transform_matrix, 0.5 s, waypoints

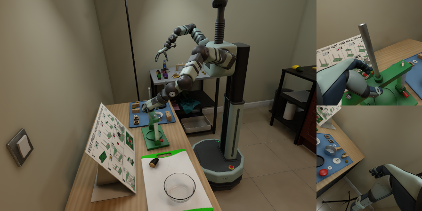R 465 -233 1157, 6 10 -99, 98 17 8, 81, tips 13 -10 103, 18 89 104, 3 90 105, -11 90 102. L 575 464 1047, 9 -51 -85, -98 -19 1, 48, tips 13 -9 105, 20 -69 105, 6 -69 106, -8 -33 56. Base. Camera 542 1376 1529, -1 -89 -45, -100 4 -7
right matrix: -0.175 0.983 0.059 0.465 0.980 0.168 0.103 -0.233 0.091 0.075 -0.993 1.157; gripper: 0.081; thumb: 0.013 -0.010 0.103; index: 0.018 0.089 0.104; middle: 0.003 0.090 0.105; ring: -0.011 0.090 0.102
left matrix: 0.168 -0.981 0.094 0.575 -0.836 -0.192 -0.515 0.464 0.523 0.008 -0.852 1.047; gripper: 0.048; thumb: 0.013 -0.009 0.105; index: 0.020 -0.069 0.105; middle: 0.006 -0.069 0.106; ring: -0.008 -0.033 0.056
base: 0.000 0.000 0.000

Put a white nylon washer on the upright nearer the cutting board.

right matrix: -0.175 0.983 0.059 0.464 0.980 0.168 0.103 -0.232 0.092 0.076 -0.993 1.158
left matrix: 0.168 -0.981 0.094 0.569 -0.836 -0.192 -0.515 0.490 0.523 0.008 -0.852 1.097; gripper: 0.049; index: 0.020 -0.070 0.105; ring: -0.008 -0.034 0.056
